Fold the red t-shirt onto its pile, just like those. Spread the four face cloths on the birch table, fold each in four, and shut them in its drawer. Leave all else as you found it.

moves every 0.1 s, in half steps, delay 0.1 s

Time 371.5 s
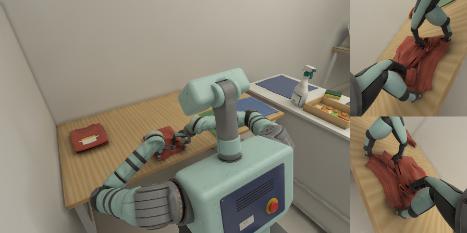C533 R499681452497600502422496562046t513510605i518568605m503568605e590645457 L472681435499600503520503402047t513491605i518431605m503431605e429664360

Rt500505500i500495501m500495500 L500498500t500495500i500505500m500505500
R500500500
R497500501m500495500 L500498500t500495500i500505500m500505500
R497500501t500504500i500494500m500495500 L499498502t500496500i500505500m500505500
R500502500t500505500i500493500m500495500 L499498502t500496500i500505500m500505500
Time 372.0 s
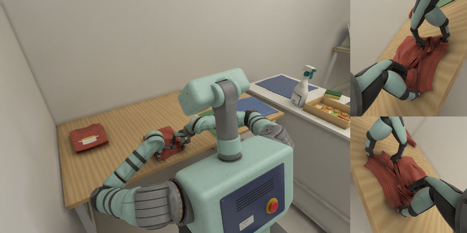C533 R499681452497600502422496562038t513514605i518564606m503564605e590645458 L472681436499600503520503402037t513486605i518436605m503436605e429664360

R500500500m500495500 L499498502t500496500i500505500m500505500
R500500500t500505500i500493500m500495500 L499500502t500495500i500505500m500505500
R499502502t499505500i500493500m500495500 Lt500495500i500505500m500505500
Rt499505499i500492499m500495500 L500500500t499495500i500505500m500505500
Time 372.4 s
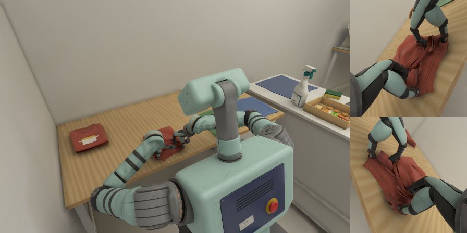C533 R498681453497600502422496562027t513519605i518559606m503559605e590645458 L471681436499600503520503402027t513481605i518442605m503441605e429664360

R500502500t500506499i500492499m500495500 L499502502t499495500i500505500m500505500
R500502500t500505500i500492499m500495500 Lt500495500i500506500m500505500
R499502502m500495500 L500500500t500495500i500506500m500506500
Rt500503500i499493499m500495500 L499500502t500494500i500506500m500506500
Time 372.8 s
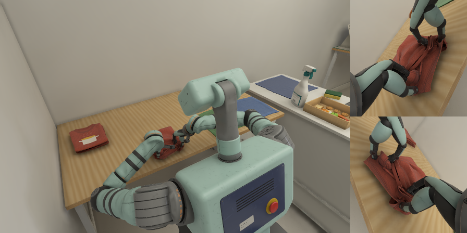C533 R498681454497600503422496562016t513524605i518552606m503554605e590645458 L471681437499600503520503402017t513476605i518447606m503446606e429664360

R500502500t500505500i499493500m500495500 Lt500494500i500507500m500506500
Rt500506500m500495500 L500502500t500493499i500508499m500506499
R502500501i500493499m500495500 L500502500t500493499i500508499m500506499
R502502501t499507499i500491498m500495500 Lt500492499i500509498m500506499
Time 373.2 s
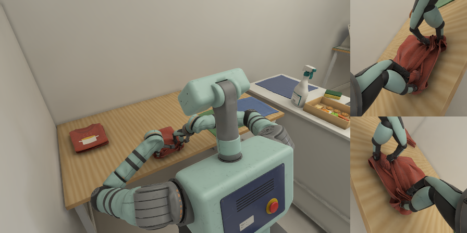C533 R498681454497600502422496562009t513527605i518548607m503549605e589645458 L471681437499600503520503402008t513472605i518452606m503452606e429664361

Rt499508499i500496499m500494500 Lm500506499
Rt499504499m500494500 Lt500498499i499502499m500506500
Rm500494499 Lm500506500
Rt500516495i499488496m501495497 Lt500496498i499502499m500503499
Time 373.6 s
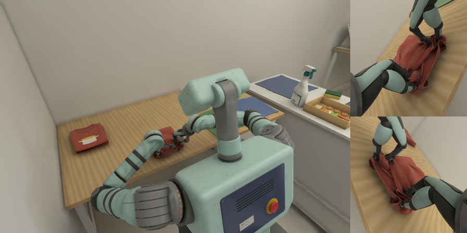C533 R498681454497600502422496562006t513528606i518546606m503545607e589645458 L471681437499600503520503402003t513472606i518456606m503456606e429664361

Rt502529487i498480491m501491494 Lt501482495i499510497m501504497
R501502498t504539479i497474486m501488492 Lt503470488i498518492m501507494
R501496498500500500500m501488493 L501496498502500501500t505462480i498524487m501511493
R503484499502500504500 L498484499504500500500
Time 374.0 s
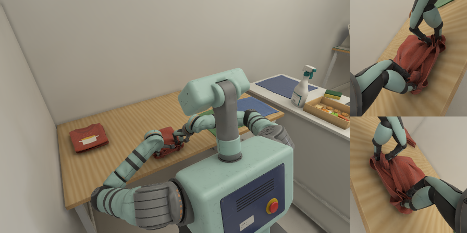C533 R498681454497600502422496562002t513530605i518544606m505544605e589645458 L471681437499600503520503402000t513470605i518457606m503458605e429664361

R502472501505500507500 L497470501508500502500i497523487
R500462504507500508500 L496460502510500503500m499511494
R500456507508500509500i497475486 L496456502512500502500
R499452506508500509500 L494452506515500502500
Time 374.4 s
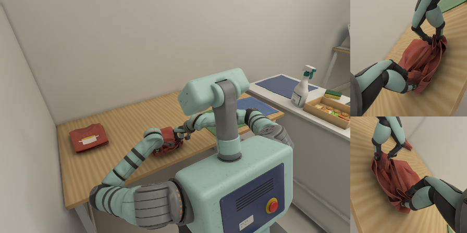C533 R498675455492599506422490562001t513530605i518544606m501544605e591643458 L470675438498600510519510402000t514469605i518457606m505458605e428662361

R497450510509500512500 L492450509515500502500
R495452513509500512500 L491450511514500503500t504464480i497524487
R494452515509500512500 L489452515516500504500
R493454517511500513500 L488454516516500504500
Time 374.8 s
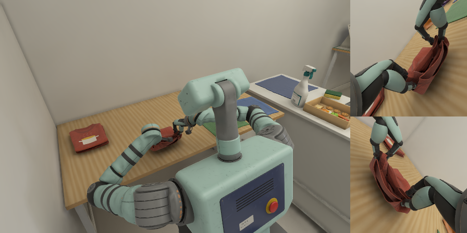C533 R496665458483598513424479561001t513530605i518544606m501544605e592640459 L468665441496598521519521404000t514469605i518456606m503460604e427659362

R490456517511500513500 L487456518515500502500
R489460519510500510500 L489460519515500502500
R491466520508500509500 L489466519514500503500
R492472518507500508500 L490470517512500502500t504464480
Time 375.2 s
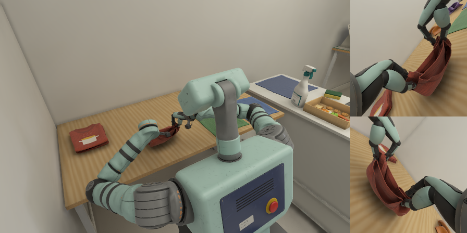C533 R494656463475595520426468559001t513530605i518544606m501544605e593638459 L465656446494595532518533407000t514468605i518456606m503460604e426656363

R493478512505500507500 L493476512508500502500
R497486505
Li497525486m501509495
hold
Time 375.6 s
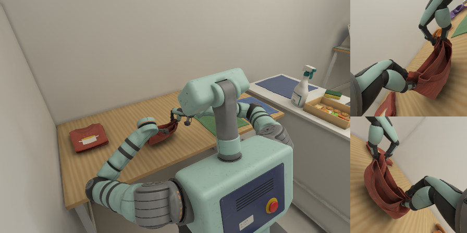C533 R492652466471593523427463558001t513530605i518544606m501544605e593637459 L464652449492593536518537409000t514468605i518456606m503460604e426655364

hold
Li497526486
hold
L501496498
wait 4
R493482508 L494482506501498498500
R487466518499500497500 L488466516
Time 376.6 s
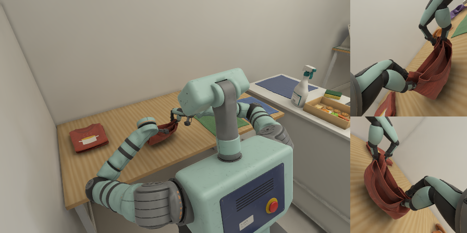C533 R492652466471593523427463558001t513530605i518544606m501544605e593637459 L464652449492593536518537409000t514468605i518456606m504460604e426655364

R484456523 L486456524498498499500
R483452525498502496500 L483452525496496500500
R482452524498502496500 L482452524496496500500
R480452523498500496500 L481452526497498498500
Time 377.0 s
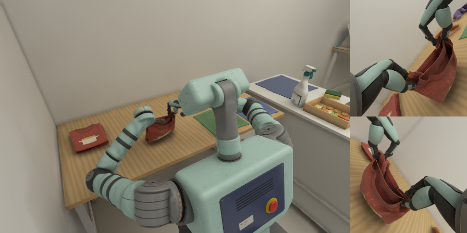C533 R488643472474594521427466559001t513530605i518544606m501544605e589631461 L460643455492594534521535409000t514468605i518456606m504460604e426648369

R480454519 L479454525497498498500
R479456516499500497500 L476456521494496499500
R471460506499500497500 L467460513492496498500
R460464493499498497500 L455464506492498498500
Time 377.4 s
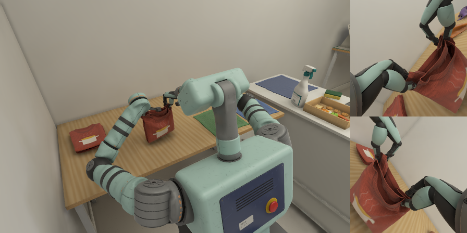C533 R483634476476595519426469559001t513530605i518544606m501544605e582625461 L454634460493595529523530407000t514468605i518456606m504460604e427640375

R445466483 L438468495492498498500
R434470474498500499500 L427470486489496498500
R427474467498498499500 L420474482489496498500
R426478469 L420478482490498497500
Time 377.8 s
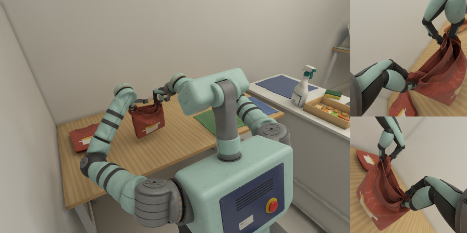C533 R470627473478596518424472559001t513530605i518544606m501544605e569619460 L440627459495598521526522406000t514468605i518456606m504460604e424633373

R431486472500500500500 L425486487492498498500
R435492477500500500500 L432492491491498499500
R439494481 L436494491491498499500
R443496483500500500500 L438494492494498499500
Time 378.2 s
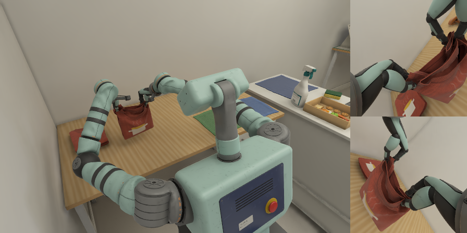C533 R454625467479596517424473559001t513530605i518544606m501544605e553616455 L423625457497599514527515405000t514468605i518456606m504460604e420629369

R445496483 L441494494496498500500
R447494484 L446494494496498500500
R452496484 L450496494496498500500
R459498488 L455496495496498500500
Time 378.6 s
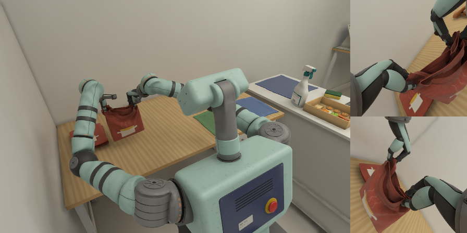C533 R441625464480597516424474559001t513530605i518544606m501544605e540613447 L409625455498599510528510405000t514468605i518456606m504460604e419626368

R464496491500500500500 L461496496
R470496492 L468496495497500501500
R483496493 L481496496
hold
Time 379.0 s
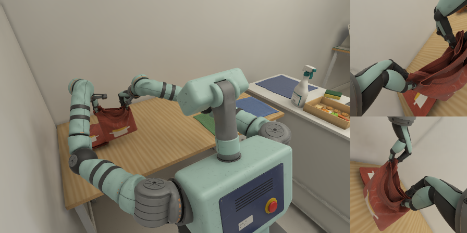C533 R433625462480597516423475559001t513530605i518544606m501544605e532611440 L400625455498600507529507404000t514468605i518456606m504460604e419623369

hold
hold
hold
hold
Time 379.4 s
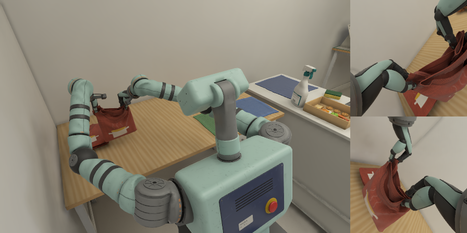C533 R433625462480597516423474559001t513530605i518544606m501544605e531611439 L400625455498600507529508404000t514468605i518456606m504460604e419623369

R505496499 L504496498
R507496500 L506494497
hold
hold
hold
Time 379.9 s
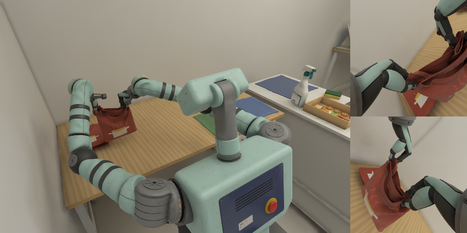C533 R433625462480597516423474559001t513530605i518544606m501544605e531611439 L400625455498600507529508405000t514468605i518456606m504460604e419623369

B501500501
B507496508
B519490522
B531483537
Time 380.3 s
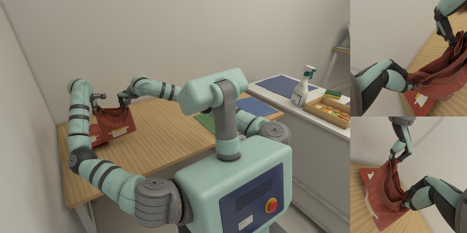C533 R432625461480596516423474558001t513530605i518544606m501544605e530611441 L399624454498600508530508405000t514468605i518456606m504460604e419623369

L501504510498500499500 B541479548
B547476554
B548476554
B544478550
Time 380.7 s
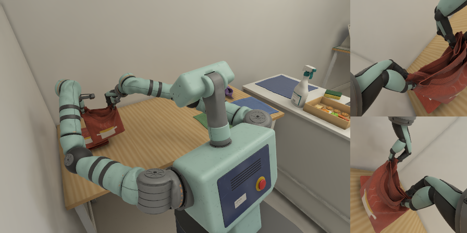C533 R413626464478597513416474547001t513530605i518544606m501544605e514611456 L382625452497600507542507410000t514468605i518456606m504460604e414623370

B535482541
B524488529
B511494514
hold
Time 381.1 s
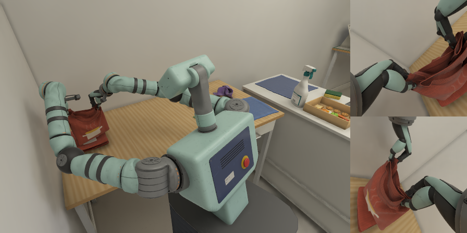C533 R396626464476597510410474536001t513530605i518544606m501544605e497611469 L367625448497600506554507416000t514468605i518456606m504460604e408623370

hold
hold
hold
hold
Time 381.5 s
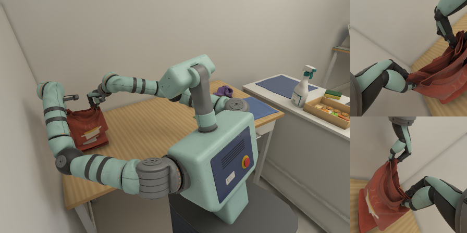C533 R396624462476596510410474535001t513530605i518544606m501544605e496611469 L367624446496600507554508416000t514468605i518456606m504460604e408623370

hold
hold
hold
hold
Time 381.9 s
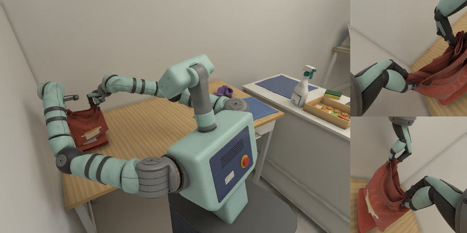C533 R395625463476597510410474535001t513530605i518544606m501544605e496611469 L366625447497600506554507416000t514468605i518456606m504460604e408623370

hold
E510497
E532490
E557481
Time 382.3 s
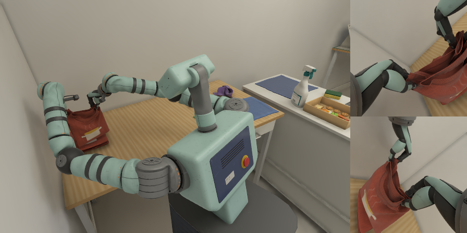C533 R395625463476597510410474535001t513530605i518544606m501544605e496611469 L366625447497600506554507416000t514468605i518456606m504460604e408623370

E568477
E557481
hold
hold
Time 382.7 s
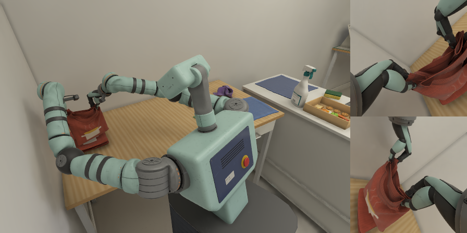C533 R396625463476597510410474535001t513530605i518544606m501544605e496611469 L366625447496600507554507416000t514468605i518456606m504460604e408623370

hold
hold
hold
hold
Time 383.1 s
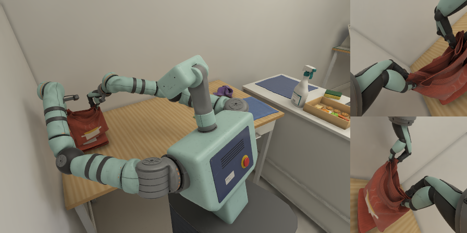C533 R396625463476597510410474535001t513530605i518544606m501544605e496611469 L366625447496600506554507416000t514468605i518456606m504460604e408623370

hold
hold
hold
R504500498500504500500 L502498499500502500500
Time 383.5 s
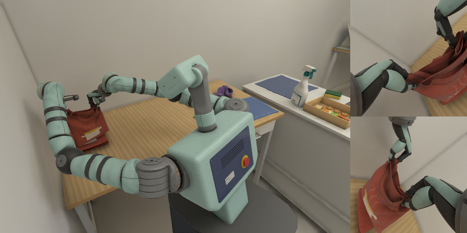C533 R396625463476597510410474535001t513530605i518544606m501544605e496611469 L366625447496600506554507416000t514468605i518456606m504460604e408623370

R503504496499506498500 L502500499498506501500
R501506493499508498500 L499502498497510499500
R503506492499510498500 L499502498499510498500
R503508492499512498500 L499502498498510501500
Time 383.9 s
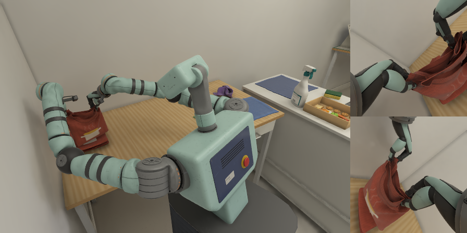C533 R395627462477597511411475539001t513530605i518544606m501544605e495611467 L366626447497600506550506414000t514468605i518456606m504460604e409623370

R501510493499512498500 L499502498498512501500
R501510493498512496500 L499502498497510499500
R501508493498512496500 L499502498497510499500
R502506495499510498500 L499502498497508499500
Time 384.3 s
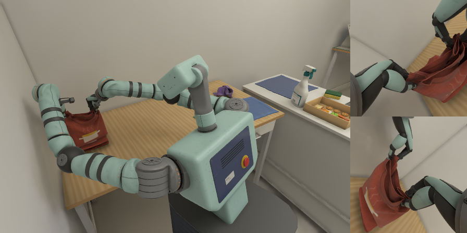C533 R394629461481597511415478547001t513530605i518544606m501544605e493611463 L365627446498600504543505410000t514468605i518456606m504460604e409623371

R504504494499508498500 L499500498498506501500
L502498499500504500500
R505498497
L504496498
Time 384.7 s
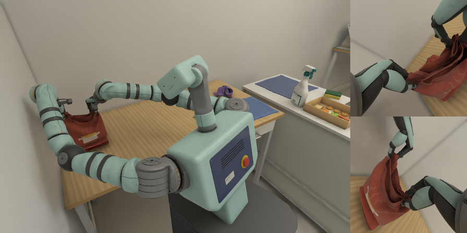C533 R394631460483598512418479553001t513530605i518544606m501544605e492611460 L364628446499600503538504408000t514468605i518456606m504460604e409622372

hold
hold
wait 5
R505504493 L504504496
R505512488498500501500 L504512491
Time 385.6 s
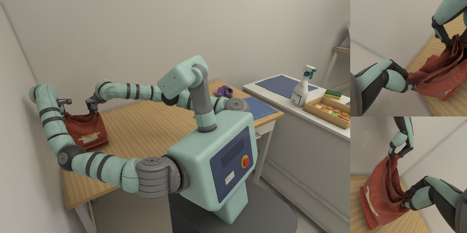C533 R394631459483598512417479553001t513530605i518544606m501544605e492611460 L364628446499600503538504408000t514468605i518456606m504460604e409622372

R505518488 L502518490
R504520491 L500520496
R501522502501498502500 L499522503
R497524513502496504500 L498522510501498502500
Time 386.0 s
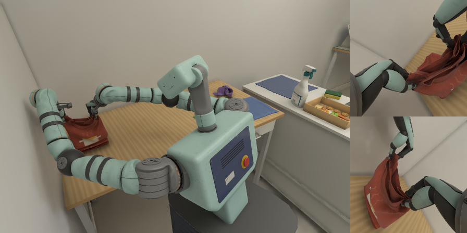C533 R394636457483598511417480553001t513530605i518544606m501544605e492614460 L363633445499600503538504408000t514468605i518456606m504460604e409626370

R496524518502494504500 L497524515502498504500
R495522521502494504500 L495524516504498503500
R495520521503494505500 L493520517504496503500
R494518519503494505500 L494518519504496503500
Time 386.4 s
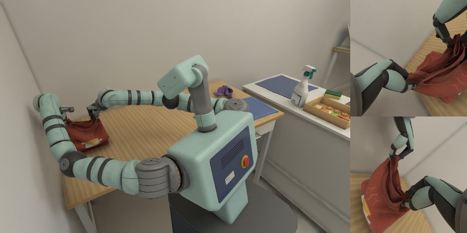C533 R392641461480597512416477549001t513530605i518544606m501544605e493617462 L361639448497600505540505408000t514468605i518456606m504460604e409629371

R495514521504494507500 L493516517505494502500
R495512521504494507500 L494514514
R496510518504496507500 L496512513504496503500
R497506515502496508500 L497508513504496503500
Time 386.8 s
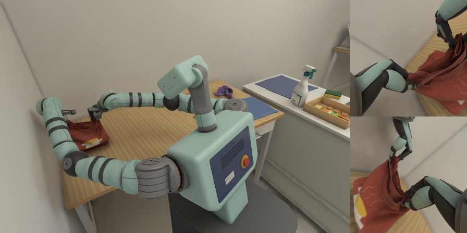C533 R389646465475596513415472544001t513530605i518544606m501544605e494620464 L359643452496600508543508410000t514468605i518456606m504460604e410630374

L499502507
hold
hold
R504498500
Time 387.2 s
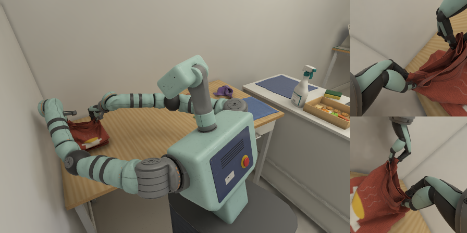C533 R388647467472595513415469543001t513530605i518544606m501544605e494622466 L358645454495599509544510411000t514468605i518456606m504460604e411630375

R504498500
hold
hold
B504499500
B514497500
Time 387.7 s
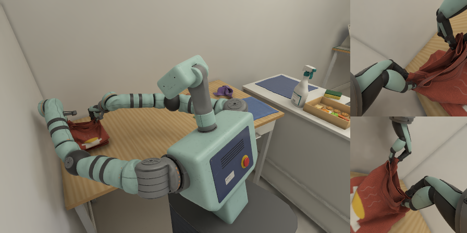C533 R388647468472595513415469543001t513530605i518544606m501544605e494622465 L358645454495599509544510411000t514468605i518456606m504460604e411631375

B525494501
L499504507 B529492501
B525493501
B514497501
